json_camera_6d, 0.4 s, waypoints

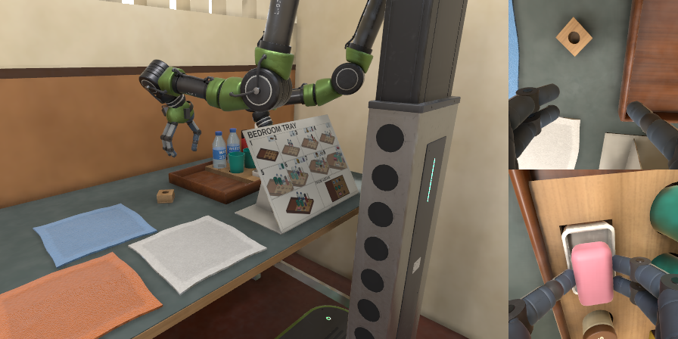R 40 -26 1292, -6 90 44, -74 -33 58, 31, tips 0 -24 145, 12 24 147, -12 24 147. L -227 -65 1058, 0 95 31, 70 -22 68, 66, tips 0 42 145, 12 -41 146, -12 -41 146. Base. Camera 448, 0 -95 -31
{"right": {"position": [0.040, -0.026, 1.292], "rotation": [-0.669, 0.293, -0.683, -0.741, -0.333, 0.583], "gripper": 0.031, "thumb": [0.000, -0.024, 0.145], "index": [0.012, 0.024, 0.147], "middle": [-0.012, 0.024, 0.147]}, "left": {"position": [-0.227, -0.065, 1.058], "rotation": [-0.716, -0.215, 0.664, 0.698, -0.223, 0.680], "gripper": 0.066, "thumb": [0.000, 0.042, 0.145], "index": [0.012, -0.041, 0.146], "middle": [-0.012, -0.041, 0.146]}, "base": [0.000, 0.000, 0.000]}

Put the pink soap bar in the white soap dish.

{"right": {"position": [0.039, -0.026, 1.294], "rotation": [-0.669, 0.293, -0.684, -0.741, -0.333, 0.583], "gripper": 0.016, "thumb": [0.000, -0.012, 0.141], "index": [0.012, 0.013, 0.143], "middle": [-0.012, 0.014, 0.144]}, "left": {"position": [-0.227, -0.065, 1.058], "rotation": [-0.716, -0.215, 0.665, 0.698, -0.223, 0.680], "gripper": 0.067, "thumb": [0.000, 0.042, 0.146], "index": [0.012, -0.041, 0.146], "middle": [-0.012, -0.041, 0.146]}, "base": [0.000, 0.000, 0.000]}
